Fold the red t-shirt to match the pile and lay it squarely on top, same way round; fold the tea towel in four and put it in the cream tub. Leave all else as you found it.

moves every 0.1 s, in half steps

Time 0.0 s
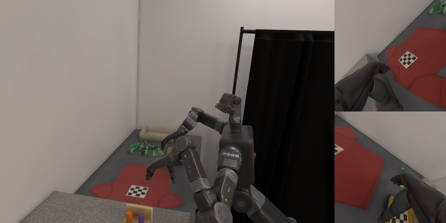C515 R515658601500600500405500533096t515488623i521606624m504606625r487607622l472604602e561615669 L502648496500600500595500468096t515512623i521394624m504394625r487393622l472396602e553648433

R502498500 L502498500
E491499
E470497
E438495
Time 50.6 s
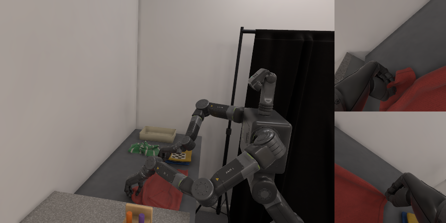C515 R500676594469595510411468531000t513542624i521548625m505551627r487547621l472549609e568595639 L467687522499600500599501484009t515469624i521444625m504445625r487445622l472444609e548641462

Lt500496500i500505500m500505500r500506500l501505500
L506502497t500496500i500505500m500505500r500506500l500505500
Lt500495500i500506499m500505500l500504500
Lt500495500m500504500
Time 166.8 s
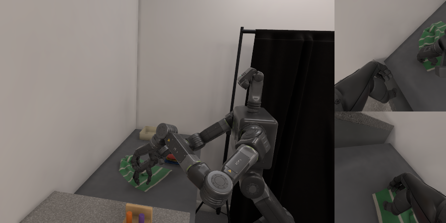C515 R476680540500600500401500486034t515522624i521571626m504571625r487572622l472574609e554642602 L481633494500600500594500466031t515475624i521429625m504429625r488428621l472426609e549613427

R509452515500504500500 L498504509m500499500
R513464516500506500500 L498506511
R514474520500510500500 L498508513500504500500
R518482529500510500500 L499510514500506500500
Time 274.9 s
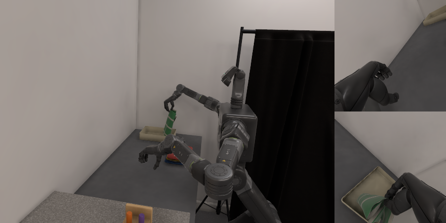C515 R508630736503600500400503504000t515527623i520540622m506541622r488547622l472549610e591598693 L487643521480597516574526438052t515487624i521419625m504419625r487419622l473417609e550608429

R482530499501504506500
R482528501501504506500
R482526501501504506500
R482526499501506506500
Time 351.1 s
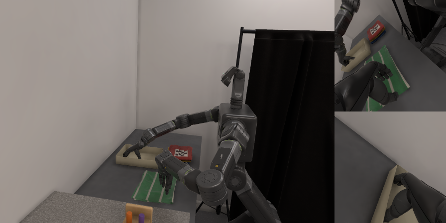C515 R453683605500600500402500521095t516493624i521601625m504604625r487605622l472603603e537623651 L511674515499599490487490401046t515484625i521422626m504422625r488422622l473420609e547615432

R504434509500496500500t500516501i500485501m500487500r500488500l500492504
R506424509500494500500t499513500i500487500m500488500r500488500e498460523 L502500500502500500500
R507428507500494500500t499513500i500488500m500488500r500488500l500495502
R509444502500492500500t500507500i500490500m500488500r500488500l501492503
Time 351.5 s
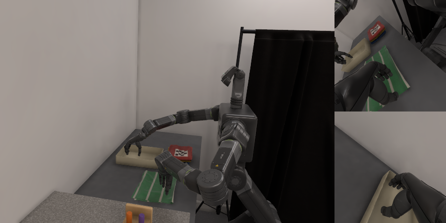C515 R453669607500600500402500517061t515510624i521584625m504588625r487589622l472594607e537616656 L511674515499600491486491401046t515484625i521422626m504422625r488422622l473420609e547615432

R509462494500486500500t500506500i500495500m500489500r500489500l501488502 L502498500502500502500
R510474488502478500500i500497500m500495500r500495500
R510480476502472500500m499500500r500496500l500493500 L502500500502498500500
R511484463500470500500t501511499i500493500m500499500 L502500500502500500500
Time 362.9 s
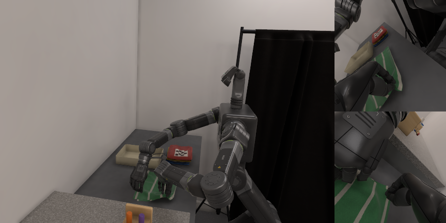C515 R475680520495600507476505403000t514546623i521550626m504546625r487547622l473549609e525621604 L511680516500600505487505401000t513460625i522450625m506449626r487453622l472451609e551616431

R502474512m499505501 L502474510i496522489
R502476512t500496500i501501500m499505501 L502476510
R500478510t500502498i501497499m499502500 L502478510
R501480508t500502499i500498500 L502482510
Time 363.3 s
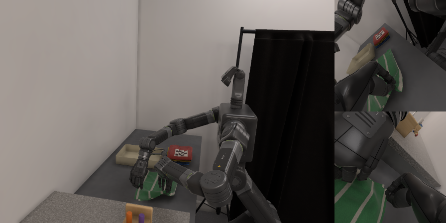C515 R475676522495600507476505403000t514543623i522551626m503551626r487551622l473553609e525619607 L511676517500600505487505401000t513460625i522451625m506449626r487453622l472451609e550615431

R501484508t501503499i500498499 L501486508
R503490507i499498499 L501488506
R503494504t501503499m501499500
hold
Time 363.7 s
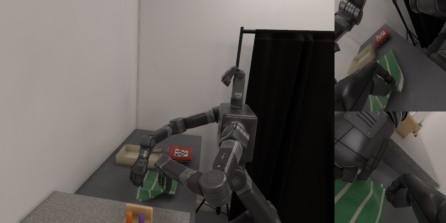C515 R475674523495600507476505403000t514543623i522551626m503551626r487551622l473553609e524619608 L511674518500600505487505401000t513460625i522451625m506449626r487453622l472451609e549615431

hold
R502498502
hold
Rm500498499
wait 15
R502498502t501498500i500502501m500503500r500504500l499504501 L502500502
R502500502t500484502i502516503m499514502r500516501l499513502 L502504500
R502502500498500500500t500470501i503529501m499527502r499527501l499526501 L502508498
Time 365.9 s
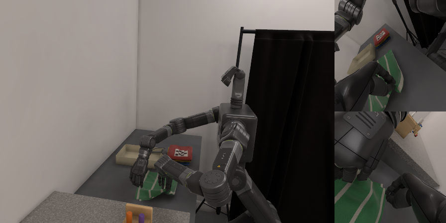C515 R475674523495600507476505403001t514539624i522556627m503554626r487556622l472558610e524619608 L511674518500600505487505401000t513460625i522451625m506449626r487453622l472451609e549615431

R502504500t500469500i500530499m501526500r500527500l501528499 L502508498
R504504497498500498500i498519498m501516498l501519498 L502510498
R504504497498500498500i498508498m501511498r501509499l501510498 L502510498
R504504497i499502499m500506499 L502510498
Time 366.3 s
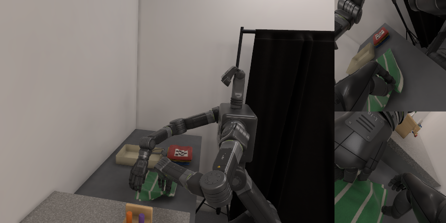C515 R475676522496600505476504403056t514510624i522584626m504579626r487582622l472584609e525620608 L511677517500600505487505401000t513460625i522451625m506449626r487453622l472451609e550615431

R504504497498500498500t501500501i499500500l500502500 L502510498
R504504497i499500500 L501512496
R506504497496500499500 L499512496
R506502497 L500510498
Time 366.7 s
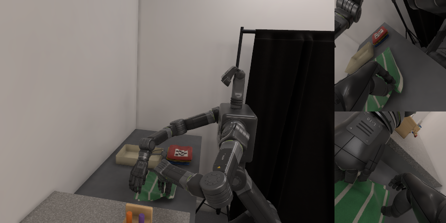C515 R476677521497600504477503403060t515509625i521585626m504584625r487585622l472587609e525621607 L511680516500600505487505401000t513460625i522451625m506449626r487453622l472451609e550616431

R506504497 L502510498
R503504495498500498500 L502510498500500500500
R505504495 L502510498
R507502495498500498500 L500510498
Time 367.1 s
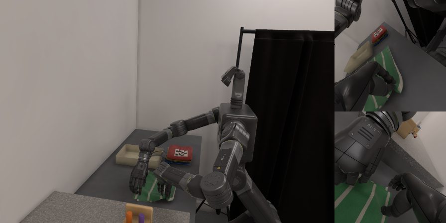C515 R476678520498600502477501403060t515509625i521585626m504584625r487585622l472587609e526622606 L511682515501600505487505401000t513460625i522451625m506449626r487453622l472451609e551617431

R507504495498500498500 L500510498
R507504495497500496500 L500510498
R506502497 L500508498
R506502497498500498500 L500504500
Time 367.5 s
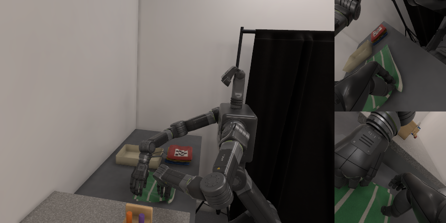C515 R478679519500600501477500403060t515509625i521585626m504584625r487585622l472587609e526623605 L510685514501600505487505401000t513460625i522451625m506449626r487453622l472451609e551618431

L500502500
hold
hold
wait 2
R502500502
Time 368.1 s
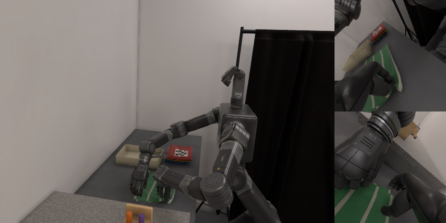C515 R478680518500600500477500403060t515509625i521585626m504584625r487585622l472587609e526624605 L510685514501600505487505401000t513460625i522451625m506449626r487453622l472451609e551618431

R502504500
R504508499
R504510497
R504512497
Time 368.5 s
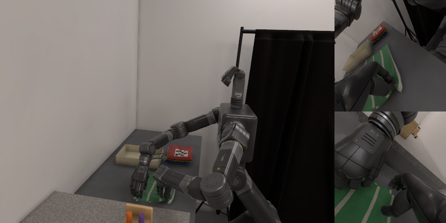C515 R478682518500600500477500403060t515509625i521585626m504584625r487585622l472587609e527625605 L510685514501600505487505401000t513460625i522451625m506449626r487453622l472451609e551618431

R504512497
R504510497
R504510497
R504510497
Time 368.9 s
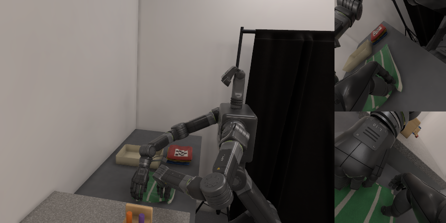C515 R478685517500600500477500403060t515509625i521585626m504584625r487585622l472587609e527626603 L510685514501600505487505401000t513460625i522451625m506449626r487453622l472451609e551618431

R504512497
R504510497
R504508497
R502504500
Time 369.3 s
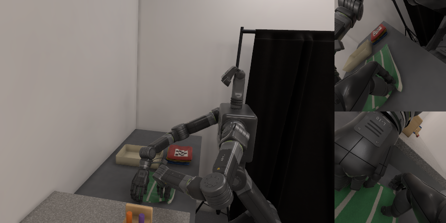C515 R479687516500600500477500403061t515509625i521585626m504584625r487585622l472587609e528627602 L510685514501600505487505401000t513460625i522451625m506449626r487453622l472451609e551618431

R502502500
hold
R502502502t500501499
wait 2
Rt501502500
Rt501503500m500499500r500499500l500499500
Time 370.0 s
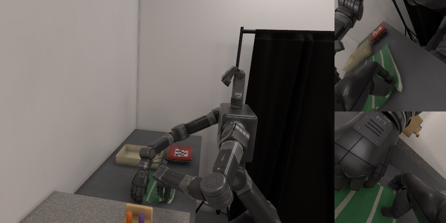C515 R479687516500600500477500403061t515508624i521585626m504584625r487585622l472587609e528627601 L510685514500600505487505401000t513460625i522451625m506449626r487453622l472451609e551618431

Rt500507500i500496499m500495500r500495500l500495500
R502502502
Rt500506501i500495500m500495500r500495500l500496500
Rt500505500i500495500m500495500r500495500l500496500
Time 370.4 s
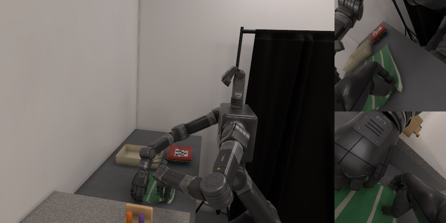C515 R479687516500600500477500403052t514512624i521580625m504579625r488579622l472582609e528627601 L510685514500600505487505401000t513460625i522451625m506449626r487453622l472451609e551618431

Ri500495500m500495500r500495499l500495500 L500500502
Rt501505500i500495500m500495500r500494499
Rt501505500i500496500m500495500r500495500l500496500
Ri500496500m500495500r500495500l500495500
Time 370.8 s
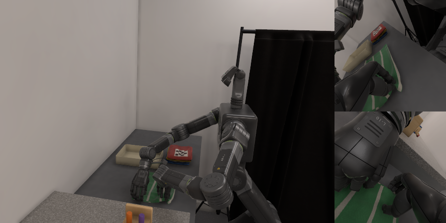C515 R479687516500600500477500403044t515514624i521574625m504572625r488573622l472576609e528627601 L510685514500600505487505401000t513460625i522451625m506449626r487453622l472451609e551618431

Rt500505500i500496500m500495500r500495500
Rt500505500i500496500m500495500r500495500l500495500
Rt500505500i500496500m500495500r500495500l500495500
Rt501506500i500496500m500495500r500495500l500495500
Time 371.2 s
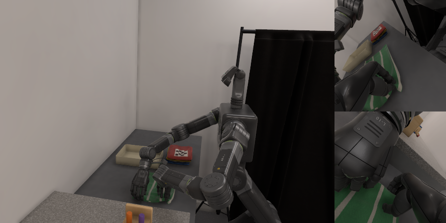C515 R479687516500600500477500403036t514517624i521569625m504566625r488566621l472570609e528627601 L510685514500600505487505401000t513460625i522451625m506449626r487453622l472451609e551618431

Rt501506500i500496500m500495500r500495500l500495500
Rt501506500i500496500m500495500r500495500l500494500
Rt500506500i500496500m500495500r500495500l500494500
Rt500506500i500496500m500495500r500495500l501494500
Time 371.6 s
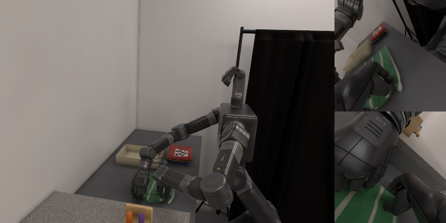C515 R479687516500600500477500403026t515521624i521564625m504560625r488560622l472563609e528627601 L510685514500600505487505401000t513460625i522451625m506449626r487453622l472451609e551618431

Rt500507500i500496500m500495500r500495500l501494500
Rt500507500i500496500m500495500r500495500l500494500
Rt501507500i500496500m500495500r500495500l500495500
Rt501508500i500496500m500495500r500495500l500494500
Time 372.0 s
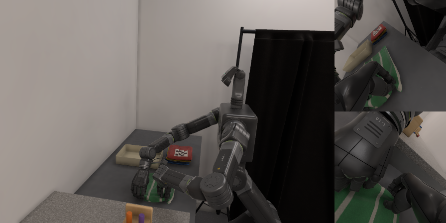C515 R479687516500600500477500403015t514526625i521559625m504554626r488554622l472556609e528627601 L510685514500600505487505401000t513460625i522451625m506449626r487453622l472451609e551618431

Rt501508500i500496500m500494500r500495500l500494500
Rt500508499i500496500m500494499r500495500l500494500
Rt500509499i500495500m500495499r500495500
Rt500509499i500495500
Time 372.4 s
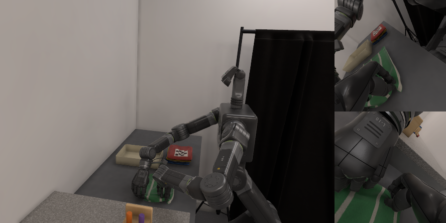C515 R479687516500600500477500403005t514531625i521555626m504549626r487548622l472549610e528627601 L510685514500600505487505401000t513460625i522451625m506449626r487453622l472451609e551618431

Rt500503500i500495500
Ri500494499
Ri500493498
Rt502516496i500493497m501496498
Rt503530489i499488494m501493496
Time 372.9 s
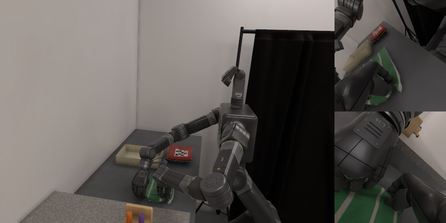C515 R479687516500600500477500403003t514531625i521550625m504549626r487547622l472549610e528627601 L510685514500600505487505401000t513460625i522451625m506449626r487453622l472451609e551618431

Rt505541481i498482491m501489494
Rt505540481
R501506506
R503506506
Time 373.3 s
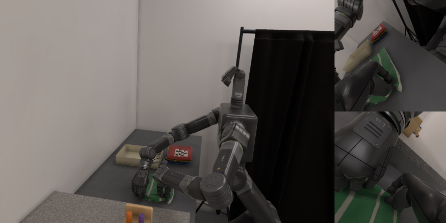C515 R479687516499600500477500403001t516534625i521550625m508549626r487547622l472549610e528627602 L510685514500600505487505401000t513460625i522451625m506449626r487453622l472451609e551618431

Ri498481491
Rt504539480
hold
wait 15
R503496506e494490501 L502490502
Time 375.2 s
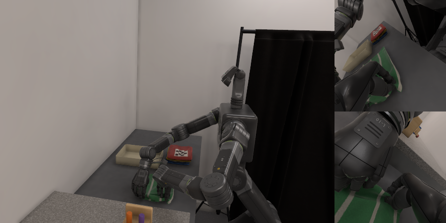C515 R479687516500600500477499403000t516535625i521550625m508550626r487547622l472549610e528627602 L510685514500600505487505401000t513460625i522451625m506449626r487453622l472451609e551618431

R503484507 L503480504
R502466510 L501470506
R500452512 L500462510
R501446514 L500456512
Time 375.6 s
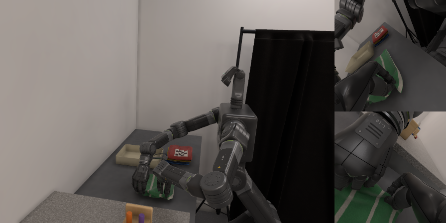C515 R479680518500600500477500403000t516535625i521550625m508550626r487547622l472549610e526624605 L510679515500600505487505401000t513460625i522451625m506449626r487453622l472451609e550616431

R503448516 L503456514
R504450520e486468525 L501456518
R500452524e485458529 L500456522
R499454529e487462531 L501454526
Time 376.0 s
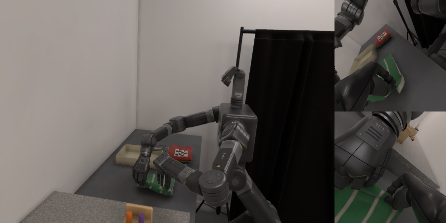C515 R479670522499600500477500403000t516535625i521550625m508550626r487547622l472549610e524617611 L510670519500600505487505401000t513460624i522451625m506449626r487453622l472451609e549615431

R502454530 L502456530
R502454534 L500454535498500500500e474500515
R501456536 L500454535e471498518
R499456537 L499454537e471500518
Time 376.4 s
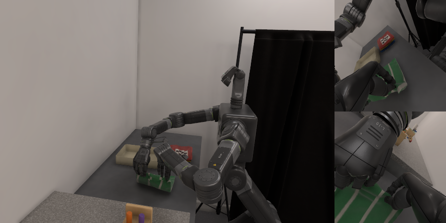C515 R478661529500600500477500403000t516535625i521550625m508550626r487547622l472549610e522612619 L509661525500600504487504401000t513460624i522451625m506449626r487453622l472451609e544615434

R499458537 L501456536
R499458537 L499456537
R499458537 L499458537
R500460535 L498460535
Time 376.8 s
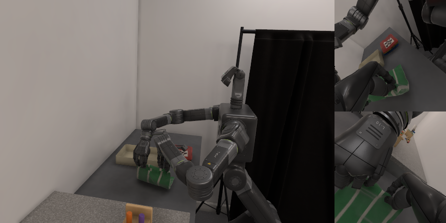C515 R477653536500600500477500403000t516535625i521550625m508550626r487547622l472549610e522608625 L508652533500600504487504401000t513460624i522451625m506449626r487453622l472451609e537616439

R499460537 L499460537
R499460539500500502500 L499460537
R499462539 L499462539
R498462541 L498462541
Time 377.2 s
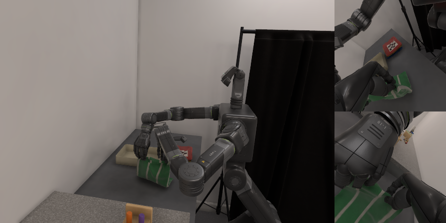C515 R477645544499600500477499403000t516535625i521550625m508550626r487547622l472549610e523605632 L508645540500600504487504401000t513460624i522451625m506449626r487453622l472451609e530616445

R498462543 L498462541
R498462543502500502500 L496464542
R498464541 L496464542
R495464540500500502500 L496464542
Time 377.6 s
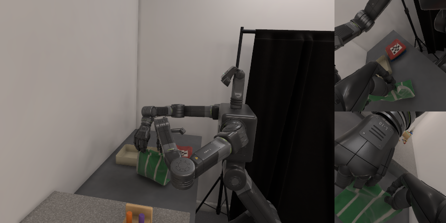C515 R475638552498600501477500403000t516535625i521550625m508550626r487547622l472549610e524602638 L506637549500600504487504401000t513460624i522451625m506449626r487453622l472451609e522615453

R494464542 L495464540
R493462540 L493464538
R491464538500500502500 L491464538
R491464536 L491464536
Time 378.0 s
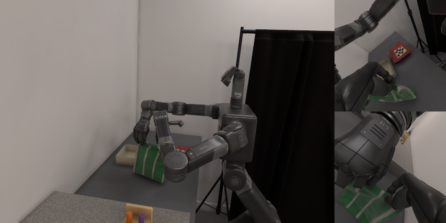C515 R473631560497600500477499403000t516535625i521550625m508550626r487547622l472549610e526599642 L504630556500600504487504401000t513460624i522451625m506449626r487453622l472451609e515613461

R488464535 L488464535
R486464533502500502500 L486464531
R483464530 L484464532
R479462528500500502500 L479464530
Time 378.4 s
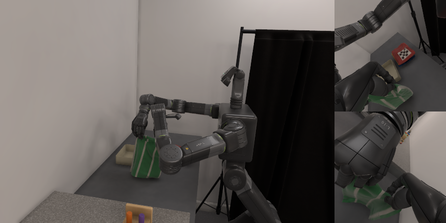C515 R469623567496600501477500403000t516535625i521550625m508550626r487547622l472549610e526595644 L500623563501600504487504401000t513460624i522451625m506449626r487453622l472451609e510609469

R475464529500500502500 L475464529
R473464529 L473464529
R473466528501500504500 L473464528
R474470523 L474468525
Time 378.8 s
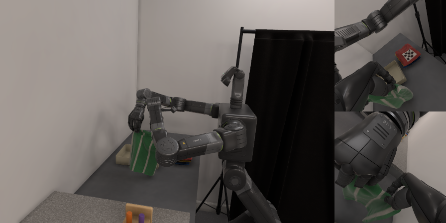C515 R463617573494600501477500403000t516535625i521550625m508550626r487547622l472549610e526592643 L494616569501600504487504401000t513460624i522451625m506449626r487453622l472451609e506605477

R477474521 L477474521e489476529
R483478515 L482480514
R490484510 L487486508
R495490505 L495492505
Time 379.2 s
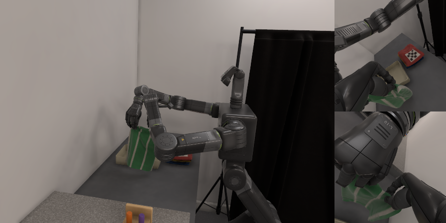C515 R459613575494600501477500403000t516535625i521550625m508550626r487547622l472549610e525589641 L490613571501600504487504401000t513460624i522451625m506449626r487453622l472451609e505601481

R500494500500500502500
hold
L502498500
R502498502
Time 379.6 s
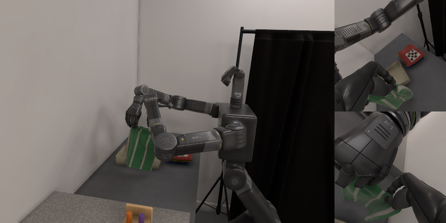C515 R459613575493600501477500403000t516535625i521550625m508550626r487547622l472549610e525589641 L490613571500600504487504401000t513460624i522451625m506449626r487453622l472451609e505601481

hold
hold
hold
hold
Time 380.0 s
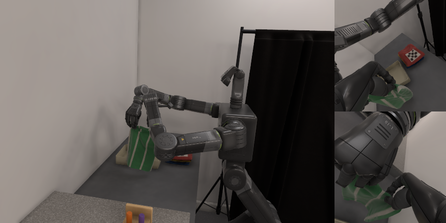C515 R459613575493600501477500403000t516535625i521550625m508550626r487547622l472549610e525589641 L490613571500600504487504401000t513460624i522451625m506449626r487453622l472451609e505601481

hold
L502498500
hold
hold
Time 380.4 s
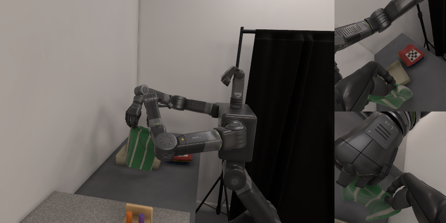C515 R459613575493600501477500403000t516535625i521550625m508550626r487547622l472549610e525589641 L490613571500600504487504401000t513460624i522451625m506449626r487453622l472451609e505601481

hold
hold
hold
hold
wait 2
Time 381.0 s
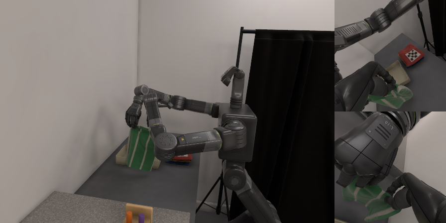C515 R459613575493600501477500403000t516535625i521550625m508550626r487547622l472549610e525589641 L490613571500600504487504401000t513460624i522451625m506449626r487453622l472451609e505601481

hold
hold
hold
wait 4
R498494502 L498492502
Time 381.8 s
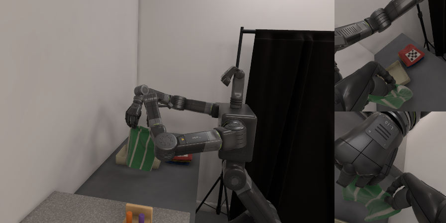C515 R459613575493600501477500403000t516535625i521550625m508550626r487547622l472549610e525589641 L490613571500600504487504401000t513460624i522451625m506449626r487453622l472451609e505601481

R495490505500498502500 L495482505
R490484510500494502500 L489472508
R488480512501494504500 L484466513
R487480517501494504500 L483464515
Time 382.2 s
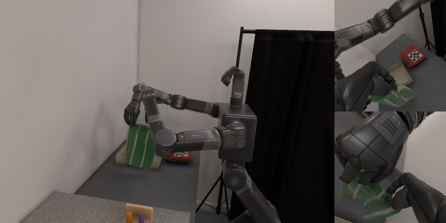C515 R456610577491600501480499402000t516535625i521550625m508550626r487547622l472549610e524587639 L486607573500600504487504401000t513460624i522451625m506449626r487453622l472451609e504598484

R487482517501494504500 L485466517
R487484519501492504500 L487470519502500500500
R490486520503494504500 L490474520
R492488522503494504500 L490480520
